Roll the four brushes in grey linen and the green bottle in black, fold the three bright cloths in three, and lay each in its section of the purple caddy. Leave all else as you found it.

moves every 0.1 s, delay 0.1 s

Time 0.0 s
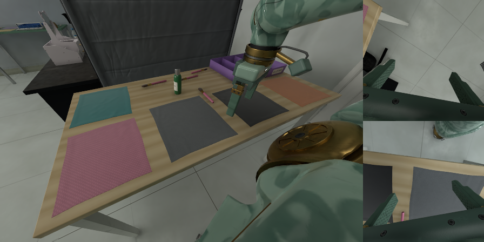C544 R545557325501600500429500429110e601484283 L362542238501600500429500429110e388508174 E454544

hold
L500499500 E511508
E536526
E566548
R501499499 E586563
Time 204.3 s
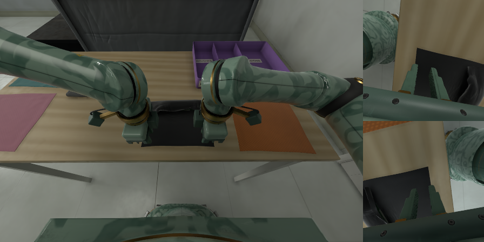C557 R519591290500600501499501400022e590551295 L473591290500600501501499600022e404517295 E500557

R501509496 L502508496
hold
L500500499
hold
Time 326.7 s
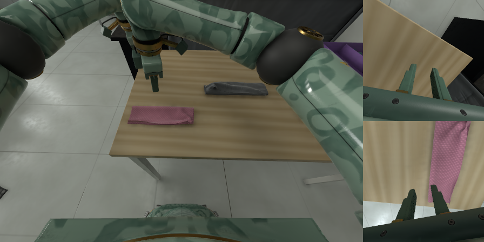C557 R478573334494599508524509403030e547530302 L459573384505595530475472593029e424526302 E500557

B493524504
B494521504
B495518503
B496515503
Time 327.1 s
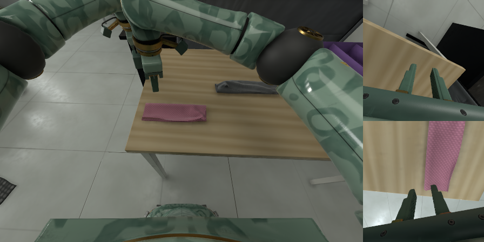C557 R478573334494599508524509403030e547530302 L459573384505595530475472593029e424526303 E500557

B497512502
B498509501
B499505501
hold
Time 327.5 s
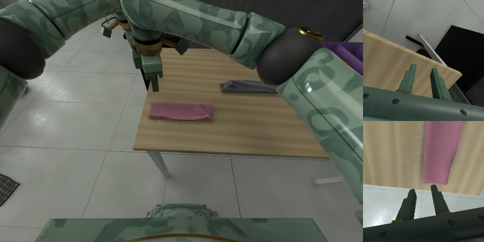C557 R478573334494599508524509403030e547530302 L459573384505595530475472593029e424526303 E500557

hold
hold
hold
R506499497500496500500 L500499494499496499503
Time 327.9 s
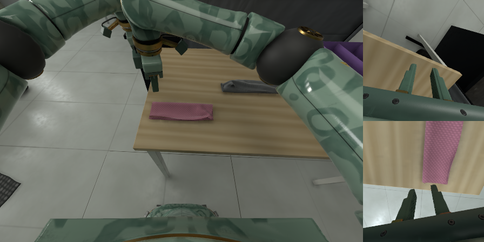C557 R478573334494599508524509403030e547530302 L459573384505595530475472593029e424526302 E500557

R514499495500492500504 L501499489498492499504
R518500494500490499500 L502499486498490499500
R519501493500489499500 L502500484497489498503
R520501493500487499500 L502501482497488498500
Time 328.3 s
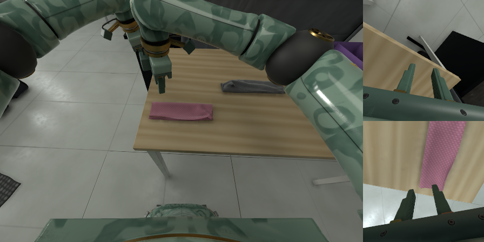C557 R484574331493600507538509408034e555531303 L459573378503596528461476589036e420525302 E500557

R522501493501486499505 L502502480496487498503
R524502493501486499500 L504502478496486498500
R524503494500485499503 L503503477496485498503
R524504494500484499500 L504504475496484498500
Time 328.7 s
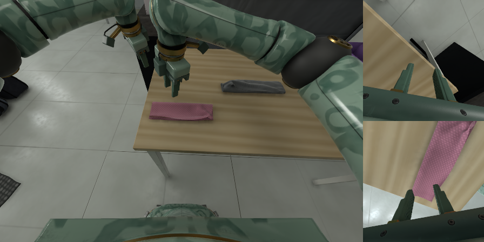C557 R493575328493600506555509417042e563533303 L460574371501597524445480581043e416523300 E500557

R525505494500484498504 L505505474495484497503
R525506494500484498500 L506505473495484497500
R524507495500483499500 L506506472495483498500
R523508496500483499500 L508507471495483497500e494491496
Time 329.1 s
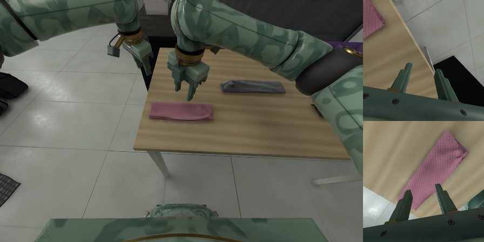C557 R504577326494600505574508433046e573537302 L462577359499598518426487566045e412521299 E500557

R523509496500483498500 L508508471495483497500
R522510496500484498500 L508509471495484497500
R521510497500484499500 L509510471495484497500
R520510497500484499500 L510511472496484498500
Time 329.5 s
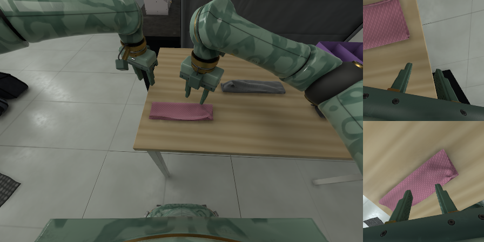C557 R515582324494600502590506456046e583544299 L466581345500600510410495543045e409517297 E500557

R519511497500485498500 L510511473496485498500
R517511498500486498500e510516493 L510510473496486497500
R515511498500486499500e509516493 L510510475496486498500
R514511498500487499500 L510510477496487498500
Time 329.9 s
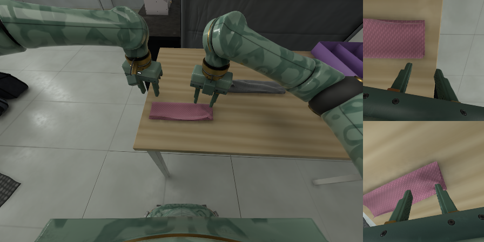C557 R521586323496600501597504475046e587549296 L470586335501600505403499525045e408517296 E500557

R513511498501489499500 L510510478496489498500
R510510498501490499500 L508509480497490498500
R508508499500491499500 L507508483498491498500
R505505499 L505505490
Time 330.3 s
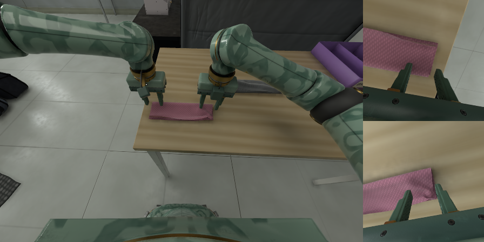C557 R526591322497600500600503492046e591554293 L473590326502600501400502508045e408516297 E500557

R502501499500498500500 L502501496499499500500
hold
L500499500500500500500
R500501500 L499501500
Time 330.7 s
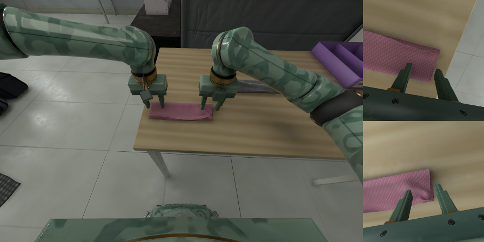C557 R527592322497600500600503496046e592555293 L474591325503600500400503505045e409517297 E500557

R499508499 L497508499
R499515497 L496515498
R499514498 L497514498
R500510499 L499510499
